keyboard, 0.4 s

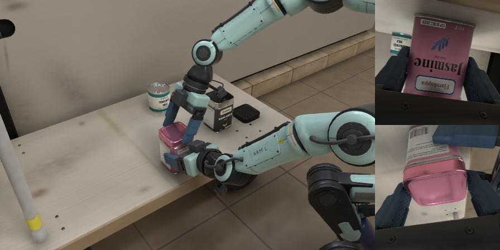R -25 576 755, -34 91 -25, 59 0 -81, 81. L -18 637 735, -54 41 74, -81 0 -59, 73. Camera 942, 0 59 81, 100 0 0

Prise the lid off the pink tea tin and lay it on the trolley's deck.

R> r29 s1 i1 j1 x10 L> x10
